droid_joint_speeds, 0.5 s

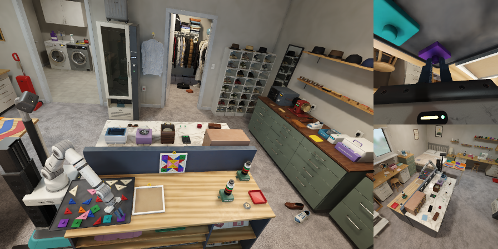R joints 33 30 105 0 11 0, 605 -351 35, 47 -30 -83, 54 84 0, 14. Torso joints 359. Base. Camera 801 -1061 1255, 20 83 -53, 98 -16 13

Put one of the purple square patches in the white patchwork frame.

[-0.03, -0.06, -0.09, -0.10, 0.15, 0.13, 1.00, 0.000, 0.000, 0.000, 0.000]
